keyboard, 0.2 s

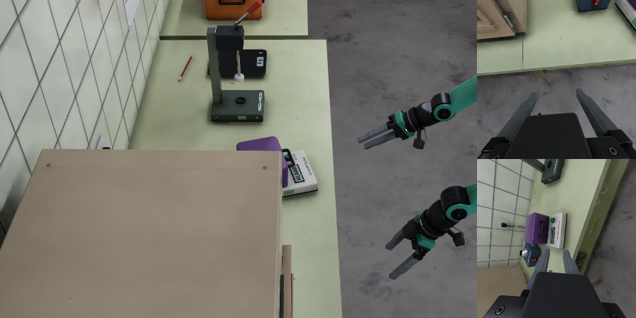R 309 1281 1399, -82 57 8, 58 81 13, 27. L 322 1309 991, -48 88 3, 7 0 100, 80. Base. Camera 1442, -3 69 72, 100 5 0

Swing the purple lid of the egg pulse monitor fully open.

B 54 -4 0.0
